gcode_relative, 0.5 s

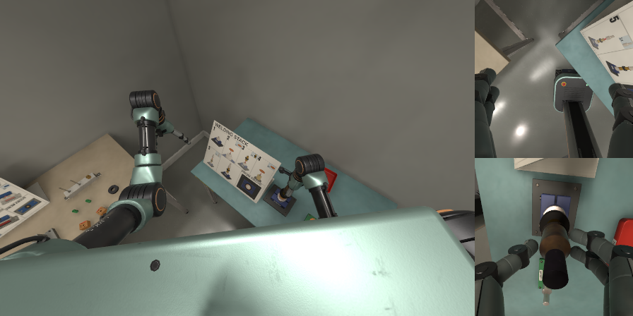R 336 -277 197, 0 0 -100, 79 -61 0, 36, tips 0 -27 146, 12 26 146, -12 26 146. L 572 239 311, 0 0 -100, 0 -100 0, 126, tips 0 75 145, 12 -74 147, -12 -74 147. Base. Camera 120 -8 901, 50 -6 -86, -12 -99 0

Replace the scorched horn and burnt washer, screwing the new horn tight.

T1 G91 G1 X1.2 Y0.1 Z-0.1 A0.3 B-0.2 C-62.5 S36.6
